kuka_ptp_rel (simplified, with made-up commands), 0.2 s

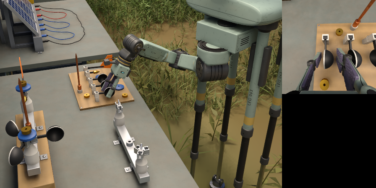R joints 120 69 -68 133 -107 93 28, 513 -348 37, 47 -19 -86, -41 -91 -2, 45. Torso joints 600. Base. Camera 1331 821 859, -56 -65 -51, -75 66 -1

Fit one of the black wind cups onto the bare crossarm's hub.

PTP_REL {A1 0.04, A2 -0.20, A3 -0.38, A4 -0.10, A5 -0.38, A6 -0.20, A7 -0.16}
